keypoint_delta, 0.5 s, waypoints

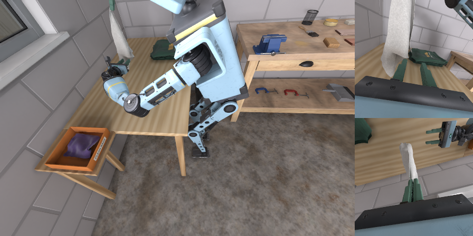R -401 229 1049, -34 94 -4, -11 -8 -99, 1. L -387 495 921, 23 4 97, 97 0 -23, 36. Base. Camera 1481, -6 77 63, 100 8 0

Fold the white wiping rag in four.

R500500500500499496501500505 L501500500498500500498500500 B500500500
